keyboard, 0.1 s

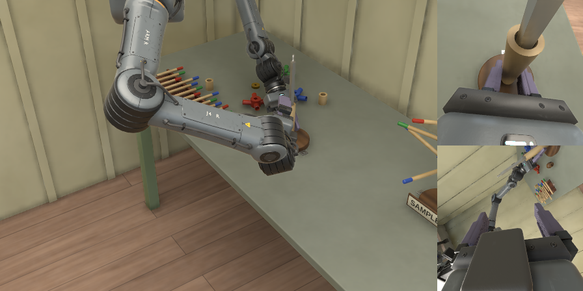R 117 825 1222, 9 18 98, -33 93 -14, 94. L 195 1099 1573, 29 61 -74, -93 0 -37, 32. Base. Camera 1156, -2 59 80, 100 3 0

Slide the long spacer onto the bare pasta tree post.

L> f2 x32
